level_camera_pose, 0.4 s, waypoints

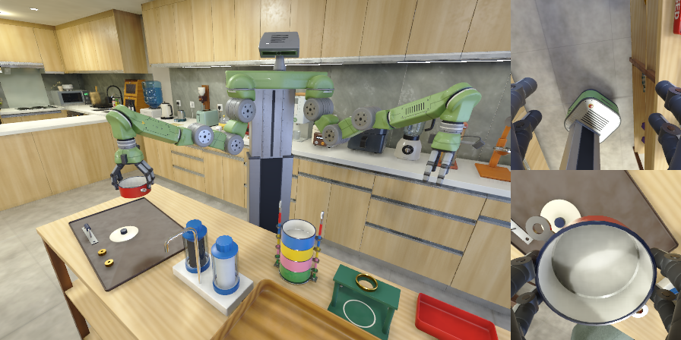R -464 390 831, 0 100 1, 100 0 10, 98, tips 19 -57 147, 18 56 147, -18 57 147, -18 -57 147. L 629 306 755, 0 100 0, -70 0 -72, 115, tips 19 66 147, 18 -65 147, -18 -65 147, -18 65 147. Base. Camera 642, 0 37 93, 100 -1 0
R384597458500600501600500510098t500500500i500500500m500500500r500500500 L657577439500600500430500428115t500500500i500500500m500500500r500500500 B500500500

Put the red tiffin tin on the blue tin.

R409584430501600500599499515083t500511501i500478501m500480501r500523501
